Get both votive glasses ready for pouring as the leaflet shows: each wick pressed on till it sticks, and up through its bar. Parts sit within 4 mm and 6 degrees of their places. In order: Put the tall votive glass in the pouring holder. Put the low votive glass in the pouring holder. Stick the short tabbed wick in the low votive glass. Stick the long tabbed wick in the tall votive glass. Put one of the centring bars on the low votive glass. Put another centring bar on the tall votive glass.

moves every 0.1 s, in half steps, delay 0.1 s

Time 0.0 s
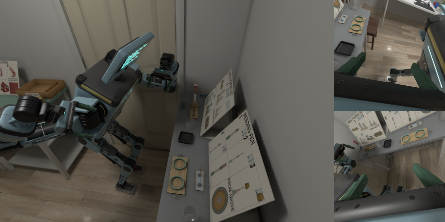C538 R419614383572562533508539408110e322631374 L478635475467556424406488532110e497673552

hold
B500499500
B500497500
B501493500
B502489500
B502485500
B503482500
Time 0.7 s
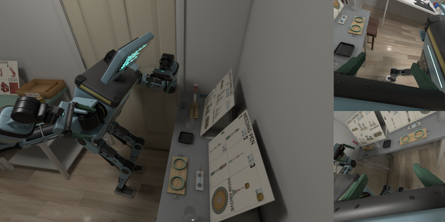C538 R419614379572562532508539408110e322631369 L478635472467556424406488532110e496673548

B503479500
B503476500
B504473500
B504471500
B504469500
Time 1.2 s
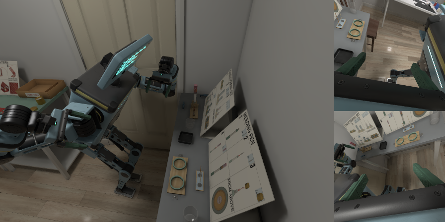C538 R418614367572562532508539408110e320631356 L476635459467556424406488532110e495673534

B505466501
B505464501
B505463500
B505462500
B506462500
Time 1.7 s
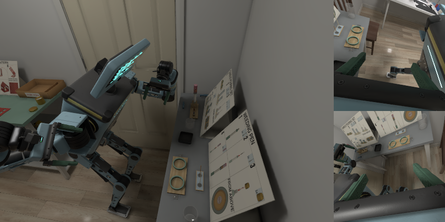C538 R416614348572562533508539408110e319631336 L474635440467556424406488532110e493673515

B506461500
B505461500
B505461500
B505461500
B506462500
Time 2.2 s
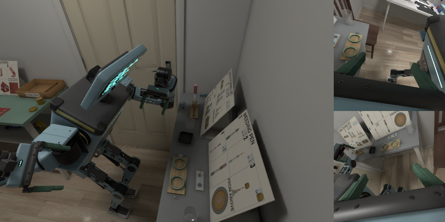C538 R414614326572562533508539408110e317631315 L472635419467556424406488532110e491673494

B506464501
B505465501
B504467500
B504469500
B504472500
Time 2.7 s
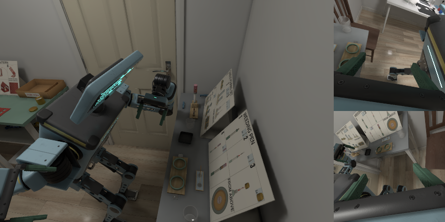C538 R412614307572562533508539408110e315631296 L470635400467556424406488532110e489673475

B504474500
B503477500
B503480500
B502483500
B502487500
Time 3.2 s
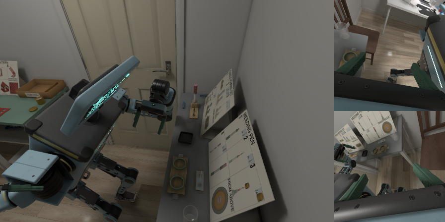C538 R411614294572562533508539408110e314631284 L469635387467556424406488532110e488673463

B501490500
B501494500
hold
hold
hold
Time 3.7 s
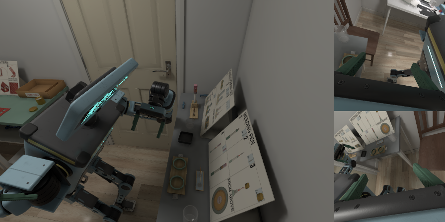C538 R411614291572562533508539408110e314631282 L469635383467556424406488532110e488673460

hold
hold
hold
hold
L513496491502498501478
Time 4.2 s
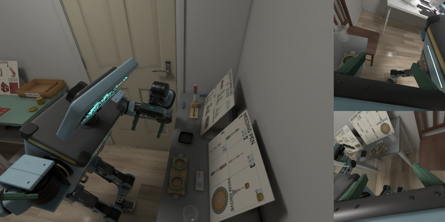C538 R411614291572562533508539408110e314631282 L469635383467556424406488532110e488673460

L529490479505494503500
L547484461512490506500
L562480449516486508500e523440476
L570482441519482512500e523426480
L572486438522478514500
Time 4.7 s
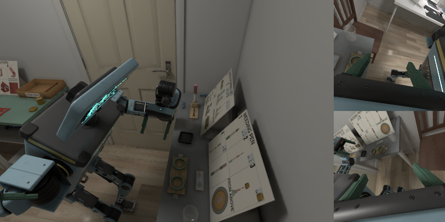C538 R411614291572562533508539408110e314631282 L482631373471563428404479521088e492660455

L568494436525476513500
L562500435525476513500
L559508433523476512500
L555518432523476512500
L552528428521474504500
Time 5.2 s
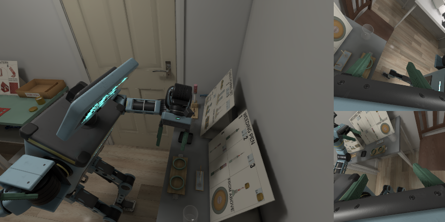C538 R411614291572562533508539408110e314631282 L499632355476575438407465494088e494645441

L550536424518472496500
L543544430515472488500
L534548437514472482500
L527550442514470482500
L522554444514470482500
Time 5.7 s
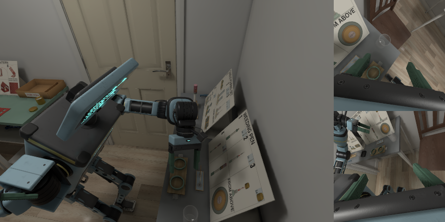C538 R411614291571562533508539408110e314631282 L510643338498585447409477466088e492640429

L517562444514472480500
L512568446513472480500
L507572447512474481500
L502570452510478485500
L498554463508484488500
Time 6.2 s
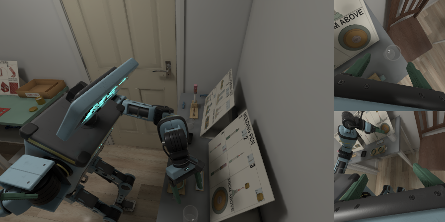C538 R411614291572562533508539408110e314631282 L513661324524589460418496443088e488641416

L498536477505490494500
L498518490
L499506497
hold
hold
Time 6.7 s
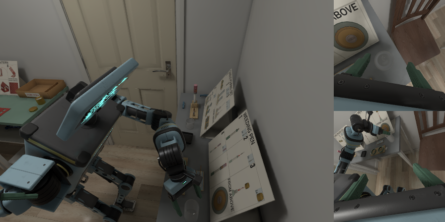C538 R411614291572562533508539408110e314631282 L513666321528589463421500439088e486642413

hold
L501500503
L507500517500496500500
L513500531500494500500
L515498537500492500500e512512529
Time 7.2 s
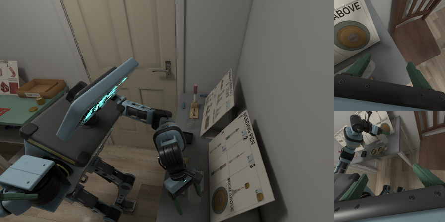C538 R411614291572562533508539408110e314631282 L514666324529589464422500438088e488643416

L514498534500494500500
L510498521500496500500
hold
hold
hold
hold
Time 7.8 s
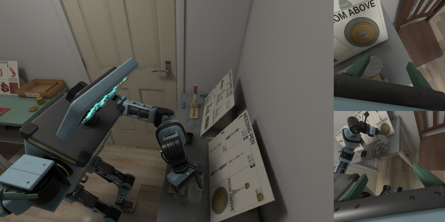C538 R411614291572562533508539408110e314631282 L516666329530589465424500435088e489644420

L503500508502494501500
L505500516502486501500
L507500526500476500500
L509500531500468500500
L511500535500464500500
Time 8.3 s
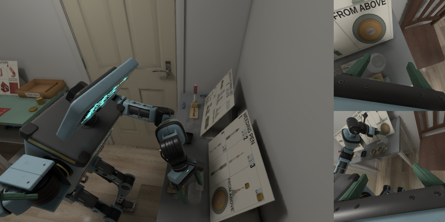C538 R411614291572562533508539408110e314631282 L517666334535589471436500423088e490644422

L512500533500466500500
L509500527502472501500
L505502521502482501500
hold
L501500503500498500500
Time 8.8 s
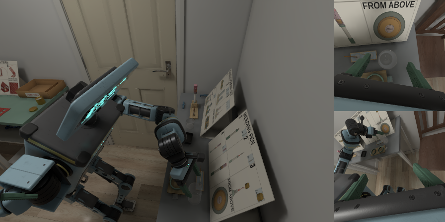C538 R411614291572562533508539408110e314631282 L519666340540589479453500412088e490644424

hold
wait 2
L505518498
L512536495500500500488
L512552495
L509558496
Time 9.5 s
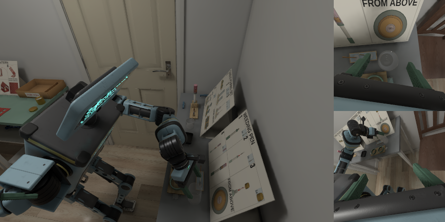C538 R411614291572562533508539408110e314631282 L521671339540589479454500411080e490647423

L505552498
L502540501
L500522500
L500508500
hold
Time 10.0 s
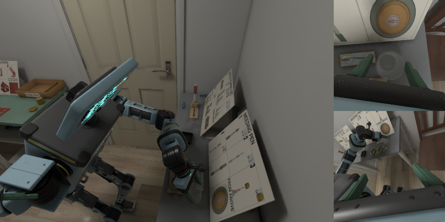C538 R411614291572562533508539408110e314631282 L522681339540589479454500411076e490652424

L498500499500500500474
hold
L500500500
hold
hold
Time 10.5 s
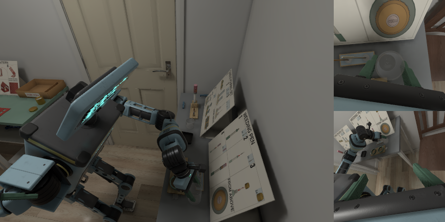C538 R411614291572562533508539408110e314631282 L522681339540589479453500411056e490652424

hold
L500500500501500498492
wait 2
L500482500
L498460504
L488432514
